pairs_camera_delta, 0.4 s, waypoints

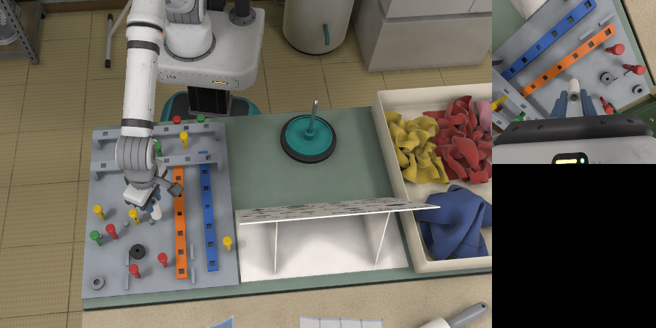R -225 91 1199, -1 51 86, -41 78 -47, 25. Camera 1208, 1 -50 -87

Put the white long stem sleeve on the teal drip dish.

position x=+118 y=-91 z=-7 rotation rx=+0.4 ry=+0.0 rz=+0.1 grip=-24
